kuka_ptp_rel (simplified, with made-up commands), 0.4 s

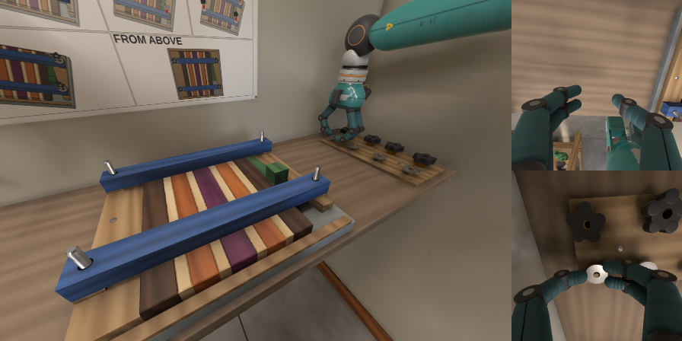R joints 67 66 -60 69 -94 81 10, 538 -420 16, 1 1 -100, -99 -11 -1, 20, tips 0 -21 129, 12 15 130, -12 18 130. L joints 125 84 -121 127 -77 63 -28, 363 276 131, 1 -1 -100, 10 -99 1, 44, tips 0 31 145, 12 -30 147, -12 -30 146. Torso joints 477. Base. Head -22 33. Camera 191 -33 210, 78 -31 -55, -37 -93 0

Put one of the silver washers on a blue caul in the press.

R: PTP_REL {A1 2.54, A2 1.96, A3 0.86, A4 3.41, A5 1.03, A6 3.61, A7 2.33}
R: GRIP(16.1)
L: GRIP(44.0)
